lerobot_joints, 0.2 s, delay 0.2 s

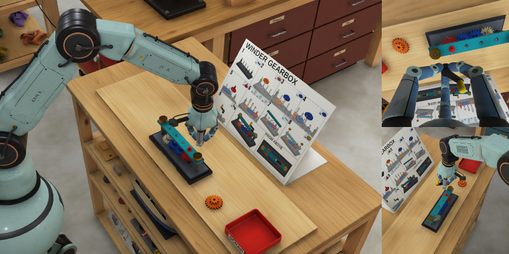R joints 31 26 91 11 55 -79, 460 -257 145, 6 7 -100, 75 66 9, 12, tips 0 -13 144, 13 8 145, -12 7 145. Torso joints 279. Base. Camera -288 -1022 1222, 49 53 -69, 75 -66 2
{"j1.pos": 31.4, "j2.pos": 26.5, "j3.pos": 91.0, "j4.pos": 10.9, "j5.pos": 55.4, "j6.pos": -78.7, "grip.pos": 8, "thumb_x.pos": 0.0, "thumb_y.pos": -12.8, "thumb_z.pos": 144.5, "index_x.pos": 12.9, "index_y.pos": 7.5, "index_z.pos": 144.8, "middle_x.pos": -12.5, "middle_y.pos": 6.9, "middle_z.pos": 144.6, "t1.pos": 278.7, "forward.pos": 0.0, "left.pos": 0.0, "turn_left.pos": 0.0}

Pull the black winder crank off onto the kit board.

{"j1.pos": 34.8, "j2.pos": 31.6, "j3.pos": 86.4, "j4.pos": 17.6, "j5.pos": 54.5, "j6.pos": -37.7, "grip.pos": 16, "thumb_x.pos": 0.0, "thumb_y.pos": 12.8, "thumb_z.pos": 127.7, "index_x.pos": -20.2, "index_y.pos": -12.5, "index_z.pos": 115.8, "middle_x.pos": 20.4, "middle_y.pos": -10.2, "middle_z.pos": 116.6, "t1.pos": 278.7, "forward.pos": -0.2, "left.pos": 0.1, "turn_left.pos": 0.0}
